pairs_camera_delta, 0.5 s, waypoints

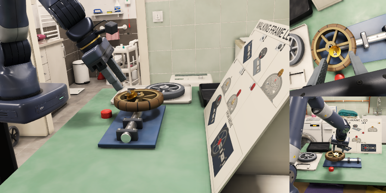R -70 -42 793, 56 76 34, -10 47 -88, 50. Base. Camera 1170, -7 -95 -30

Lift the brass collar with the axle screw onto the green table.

position x=+3 y=-2 z=+5 rotation rx=+0.2 ry=-3.1 rz=-3.5 | base forward=+0 left=+0 turn_left=+0.0
